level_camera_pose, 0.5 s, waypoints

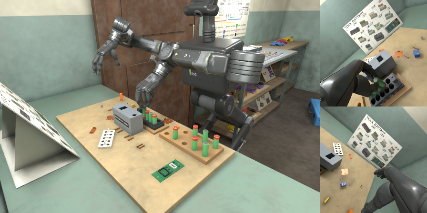R -253 257 960, 0 100 0, -74 0 -68, 96, tips 15 -12 123, 21 106 124, 4 106 125, -13 107 122, -28 104 102. L -66 356 764, -6 100 1, 82 4 57, 9, tips 15 -35 124, 24 -62 126, 6 -56 124, -11 -43 56, -22 -42 51. Base. Camera 468, 0 43 90, 100 1 0
R437564490500600500426500432096t500500500i500500500m500500500r500500500l500500500 L483589441494600501582504557009t500500500i500500500m500500500r500500500l500500500 B500500500

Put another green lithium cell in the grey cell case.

L484592441494600501582504557000t502490497i498509497
